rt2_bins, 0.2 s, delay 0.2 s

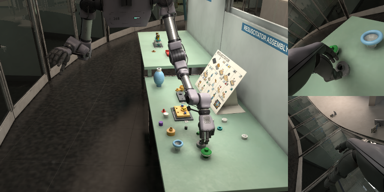R 450 -343 473, 69 -31 -65, 71 12 69, 96, tips 15 -12 123, 26 105 124, 5 106 125, -16 106 122, -40 102 103. L 512 389 47, 0 0 -100, -100 -2 0, 38, tips 15 -21 124, 23 -74 125, 5 -74 125, -11 -40 66, -27 -37 60. Base. Camera 1662 25 916, -89 4 -45, 5 100 -2

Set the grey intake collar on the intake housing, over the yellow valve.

0 128 128 128 128 128 128 0 128 128 128 128 128 128 128 128 128 128 128 128 128 128 128 128 128 126 128 128 128 182 128 127 128 128 129 128 128 130 128 128 128 128 128 128 128 128 128 128
